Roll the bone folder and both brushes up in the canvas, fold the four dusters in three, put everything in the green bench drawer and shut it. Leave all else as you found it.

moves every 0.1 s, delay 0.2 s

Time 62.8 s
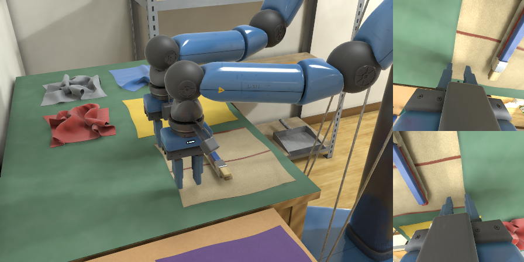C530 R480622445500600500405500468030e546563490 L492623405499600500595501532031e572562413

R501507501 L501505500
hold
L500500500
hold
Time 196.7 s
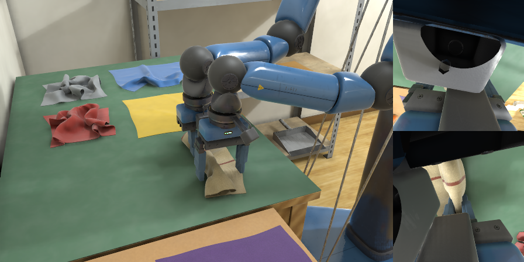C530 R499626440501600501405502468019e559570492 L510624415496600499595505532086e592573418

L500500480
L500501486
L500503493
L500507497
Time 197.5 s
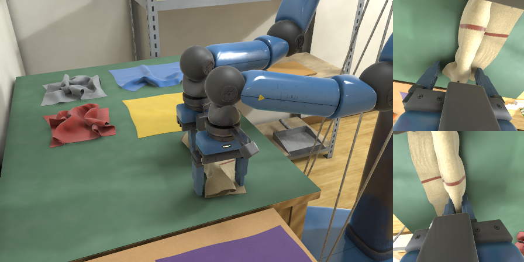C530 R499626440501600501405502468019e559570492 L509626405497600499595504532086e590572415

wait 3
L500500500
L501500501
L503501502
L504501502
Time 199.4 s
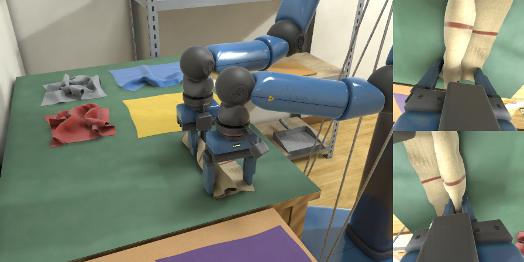C530 R499626440501600501405502468019e559570492 L514626408497600499595503532082e595575416

hold
L502502500
hold
hold
hold
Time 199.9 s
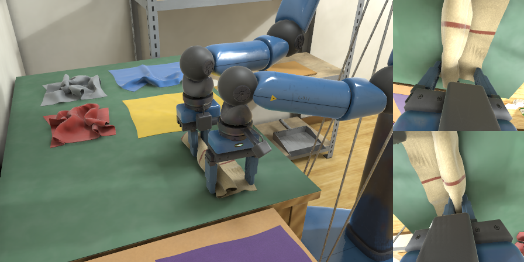C530 R499626441501600501405502468019e559570492 L515627408497600499595503532081e596575416

L498500503
L496499505
L495498506501500500500
L494498506501500499495
L495498504
L497499502
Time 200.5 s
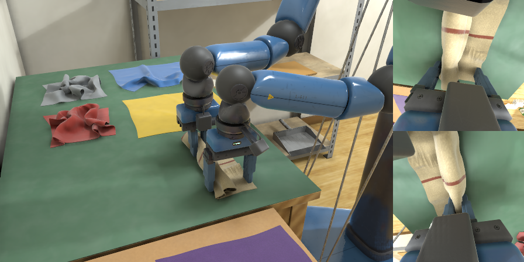C530 R499626440501600501405502468019e559570492 L514626410497600499595503532082e595575417

L498500501500500499500
L497500501500500499495
L497500501
L497501501501500499495
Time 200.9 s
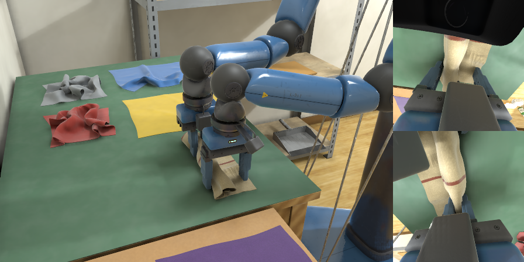C530 R499626440501600501405502468019e559570492 L513626411499600500595501532077e593574417

L498500501
L498500501500500499495
L498500502
L497500502500500499495
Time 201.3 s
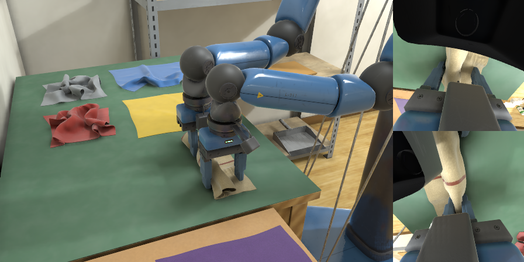C530 R499626440501600501405502468019e559570492 L511626411500600500595500532067e591573417

L497500501
L498500501501500500495
L498501501501500499500
L498501501500500499495
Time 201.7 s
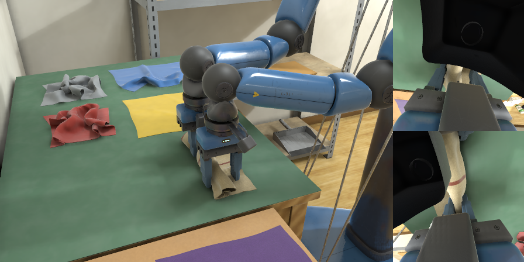C530 R499626440501600501405502468019e559570492 L511626412501600500595499532057e589572417

L497500501
L498500501500500499495
hold
L500500500500500500495
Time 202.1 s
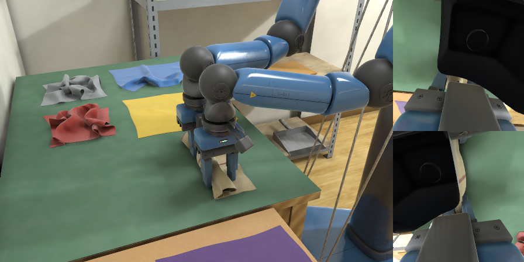C530 R499626440501600501405502468019e559570492 L509626413502600501595498532047e588571417

hold
L500500500500500500495
hold
L500500500501500500495
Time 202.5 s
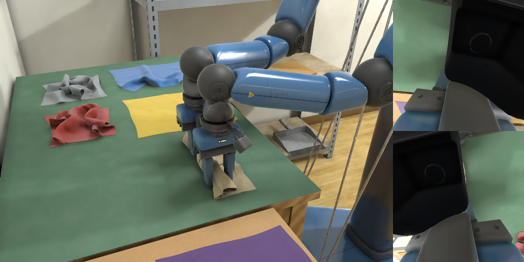C530 R499626440502600501405502468019e559570492 L509626413503600501595497532037e587571417

hold
L500500500500500500495
hold
L500500500500500500495
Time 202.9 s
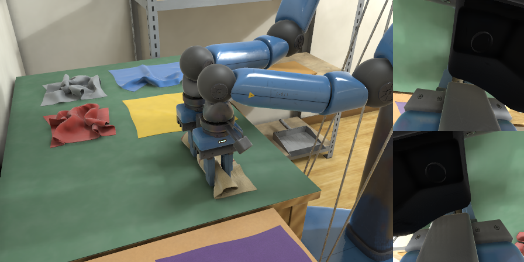C530 R499626440502600501405502468019e559570492 L509626413503600502595497532028e587571417

hold
L501500500500500500495
hold
hold
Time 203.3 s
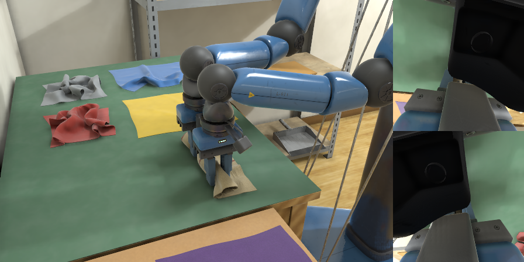C530 R499626440502600501405502468019e559570492 L509626413502600501595497532025e587571417

hold
R499499501498501505500 L500499501498500505500
R499498501496501511500 L500498501496500510500
R500497500495500513500 L502497501495500512504
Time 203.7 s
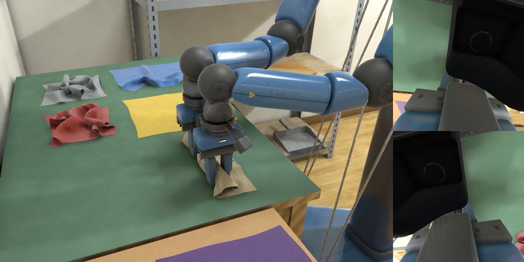C530 R499626440501600501405501468019e559570492 L509626413501600501595498532025e587571417

R501496500495500513500 L502497501495500513500
R500497500496501513500 L501497501495501513500
R499497500496501513500 L500498500495501512500
R500497500495500513500 L500498500496500512500
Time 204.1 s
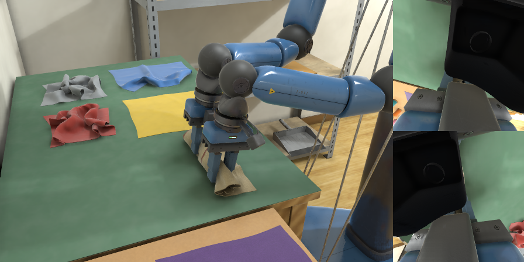C530 R500625441482598494407481469019e567575498 L509625413482598494593519531025e598576418

R500498500495500513500 L501498501496500513500
R501498500495501513500 L502497501495501513500
R501497500495501513500 L502497501495501513500
R501497501495500513500 L502498501495500513500
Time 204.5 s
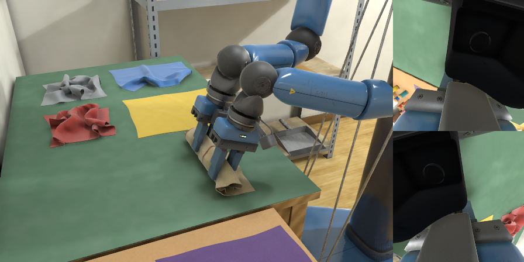C530 R499624441466593489412464470019e575578504 L509624413466593489589535530025e608579419

R501497500495500513500 L502498501495500513500
R501497500495501513500 L501498500496501513500
R501497500495501513500 L501498500496501513500
R501497501496500513500 L502498501495500513500
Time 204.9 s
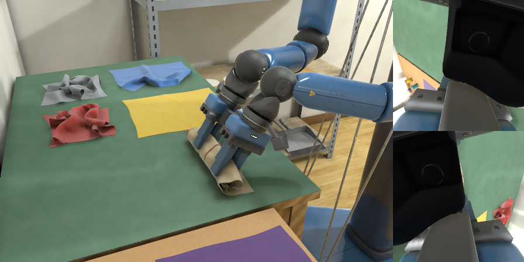C530 R500623441446583482422443474019e583580511 L510623413446582482578557526025e620580420

R501498501496500513500 L503498501495500513500
R501498501495501513500 L502498501495500513500
R501498501495501513500 L502498500495500512500
R501498501495500513500 L502499500495500512500
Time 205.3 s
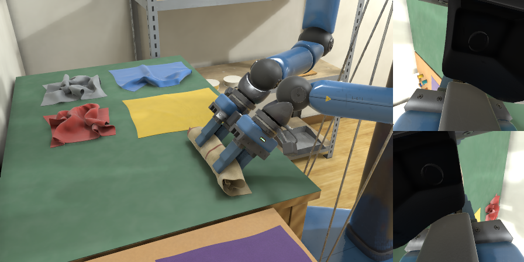C530 R501622441433571478433430477019e589581518 L510622413433571478567571522025e629581419

R502498501495500513500 L503499501495500513500
R502498502496501513500 L503499501495500513500
R502498501496501512500 L503499501496500512500
R501498500497500508500 L501499501498501508500
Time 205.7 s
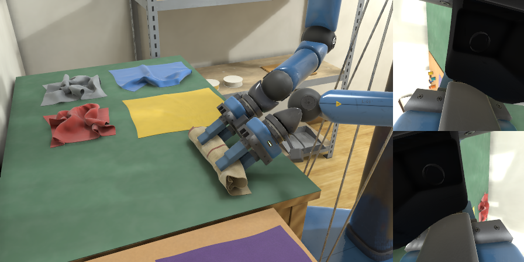C530 R501621441419553473450415483019e592581523 L511621414420553473550585517025e636580418

hold
L500501500
R500500500
hold
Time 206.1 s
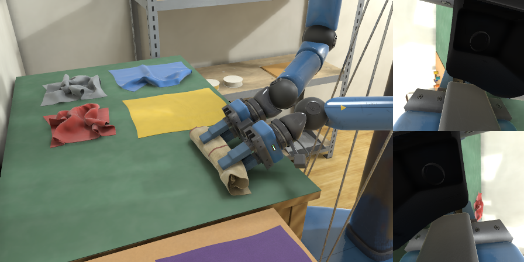C530 R502621442415544472458410486019e594581525 L512621414415544472542590514025e639580417

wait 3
R500499500500500500510 L500499500499500499510
R499498500500500499508 L500498500499500499507
R499497500500500498516 L500497500500500498514
R498497500500500498500 L499496500
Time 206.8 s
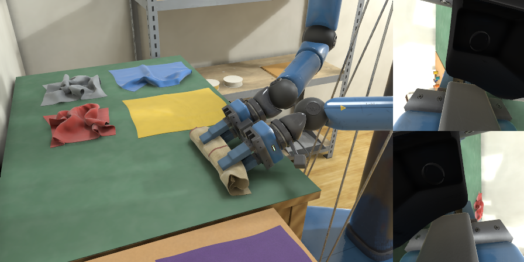C530 R502621442415544472458410486019e594581525 L512621414415545472542590514025e639580417

R499498500501500498517 L499496500501499498509
R500498500502500495500 L500497500502499494500
R501498501503500491517 L501498500503500491504
R501499501503500490500 L501499500503500490500
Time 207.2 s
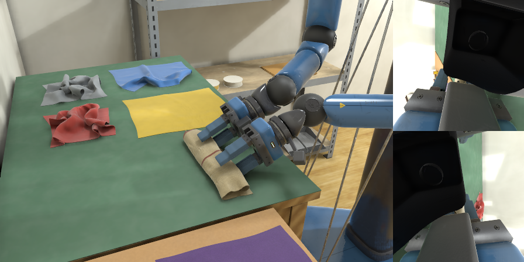C530 R501620441416547472456412485028e593581524 L511620414416547472545588515044e639580417

R501500500503500490504 L501500501503500490505
R502500500504500490500 L501499501504500490500
R502499501504500489505 L502500501504500490505
R502500501504500489500 L502500501504500490500
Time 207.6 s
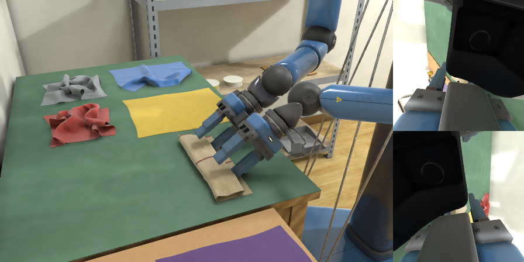C530 R502620442423558474445418482049e592581522 L512619414423558473555581518053e636580418

R502500500503500490505 L502500501504500489505
R504501501503500490500 L503501501503500489500
R505501502504500490505 L505501502503500490505
R506501503504500490500 L507501502504500490500
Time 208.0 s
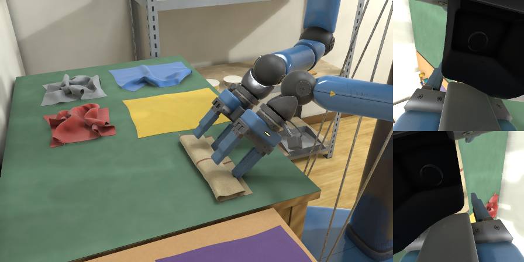C530 R503620442434572478432431477059e590581519 L513619414435572478569569523063e631581419

R507501503504500490504 L507501502504500490504
R507500503504500490500 L507501503503500490500
R507500503504500489503 L507501504503500489503
R507500503503500489500 L507500503504499489500
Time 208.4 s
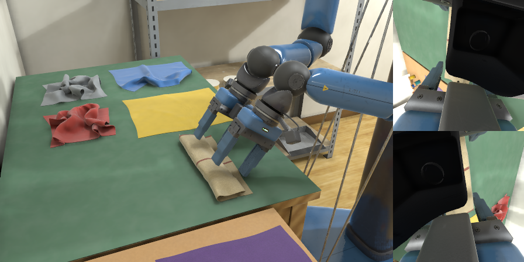C530 R505620443446582482422443474068e587581516 L515620415446582482578557526072e626581419

R508500503503500490500 L508500503504499490500
R509499504503501491500 L509499503503500491500
R509495504503500492491 L510495503503500492491
R510487504503500494500 L509487504502500494500
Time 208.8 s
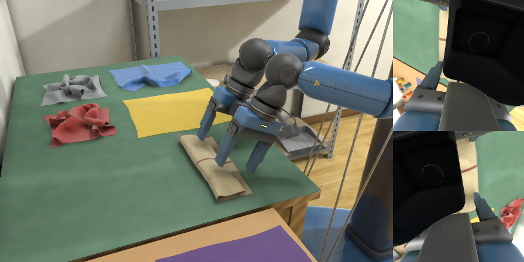C530 R508620444458590485415456471071e584580512 L518620416459590485585544529075e621580420

R510480504502500495485 L509479504502500495485
R511472504502500495500 L511472504502500495500
R510469503502500495500 L510470504502500495500
R506480502 L506480503
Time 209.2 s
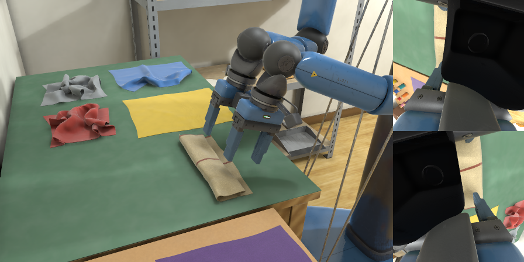C530 R513615446469595489410467470061e582580510 L523615418470595489590532530060e618580420

R502493501 L502493501500500498500
hold
hold
R487506496501500496510 L487505495501500497509
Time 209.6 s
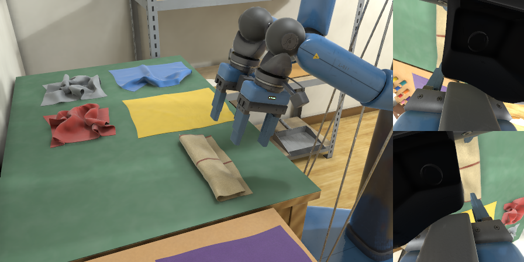C530 R516607447473596491409472470056e580579508 L526606419474596491591527531060e615580420

R474511492503500492520 L475511491503500493517
R471514491504500490500 L471514490504500491500
R474514492503500490528 L475514491504500491526
R481513494503500491500 L482513494503500492500
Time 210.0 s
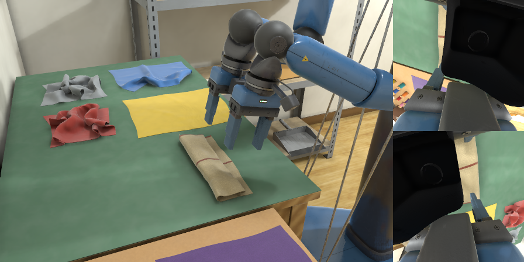C530 R511609445479598493408478469058e575578504 L521609418480598493593522531060e607578420

R489513496503500492500 L489513496503500492500
R494513498502500494500 L494513498502500494500
R496514499501500496500 L496513499501500497500
R498515499501500498500 L497515499501500498500
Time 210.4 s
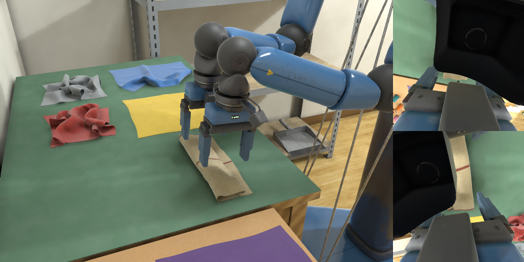C530 R502615443494600498405493468086e564573496 L512615414493600498595507532086e594574418

R498515499501500498500 L498516499501500498500
R499516500 L499516499501500498500
R500515500500500498500 L500515500501500498500
R501509500 L500509500
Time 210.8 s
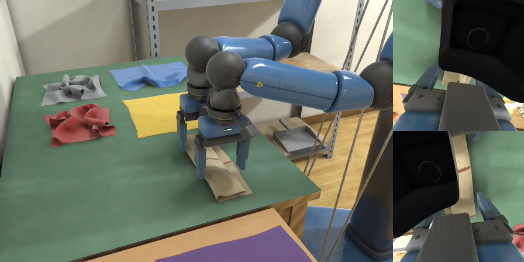C530 R500622442499600500405499468086e561572494 L510622414498600499595502532086e591573418

R500502500
hold
hold
hold
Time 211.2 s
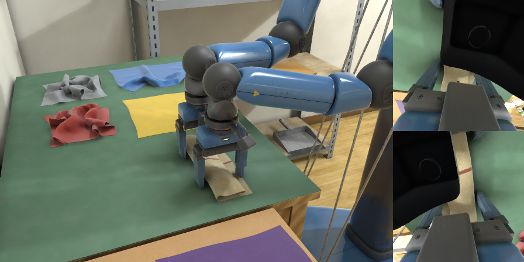C530 R500626442501600500405501468086e560571494 L510626414500600500595500532086e590572417

R500500500500500500495 L500500500500500500495
hold
R499499500501500499495 L500499500500500499495
R499499500501500499495
L499500500500500499495
R500500500500500499495
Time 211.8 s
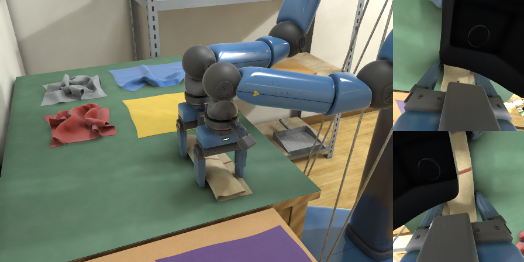C530 R500626442501600500405501468081e560571494 L510626414500600500595500532083e590572417

L499499500500500499495
R499499500500500500495
L500500500500500499495
R499500500500500499495 L500500500
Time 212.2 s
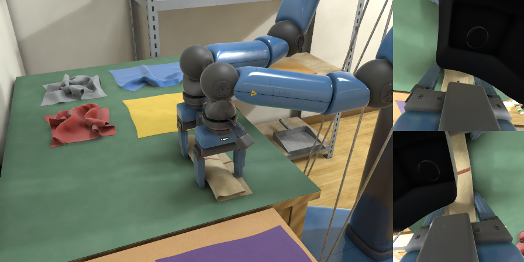C530 R500626442502600501405502468071e559571493 L510626414502600500595498532077e589572417

L500499500501500500495
R499499499501500499495 L500500500501500499500
L500500500500500499495
R500500500500500500495 L499499500
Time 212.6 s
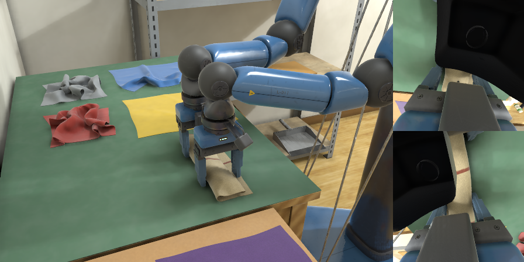C530 R499626442503600501405503468061e558570493 L510626414503600500595497532073e588571417

R500500500500500500500 L499499500500500499495
R499499500500500499495
L500500499501500499495
R499500500500500500495 L500500499
